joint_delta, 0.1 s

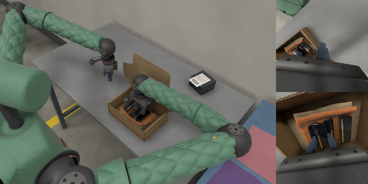R joints 91 30 -101 118 86 -81 88, 618 15 59, 0 0 -100, -1 100 0, 35. L joints 114 56 -113 130 98 -80 25, 591 223 176, 0 0 -100, 71 70 0, 0. Torso joints 622. Base. Camera 14 -551 1052, 50 49 -72, 70 -71 1

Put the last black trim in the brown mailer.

R498500499499498501500495 L500500500500500500500501 B500500500
